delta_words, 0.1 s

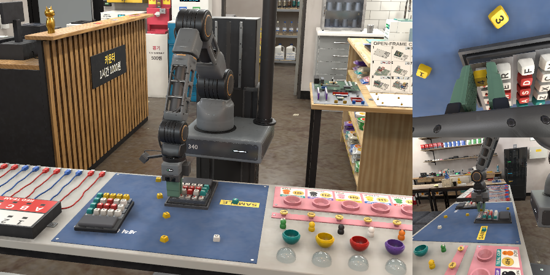R -93 608 1322, 0 100 0, 19 0 98, 17. Base. Camera 651, 0 31 95, 100 0 0

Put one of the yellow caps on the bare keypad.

R right 0 open 10 B500500500
